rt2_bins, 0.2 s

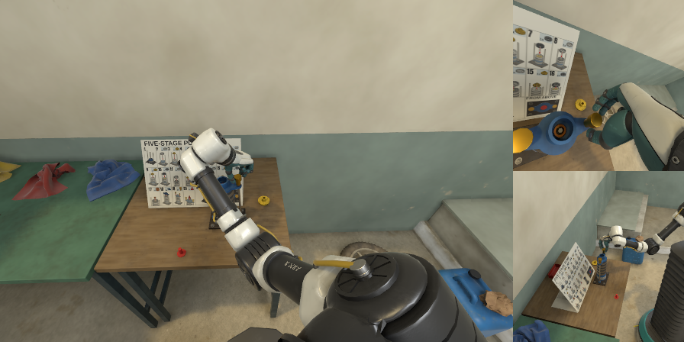R 519 -384 246, 1 0 -100, 18 -98 0, 32, tips 15 23 125, 23 71 125, 6 71 126, -10 40 66, -22 39 59. Base. Head -42 41. Camera 56 -60 756, 57 -50 -65, -67 -75 0

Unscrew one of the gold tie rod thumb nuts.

0 128 128 128 128 128 128 184 128 132 128 128 126 128 129 125 128 128 128 128 128 128 128 128 128 128 128 128
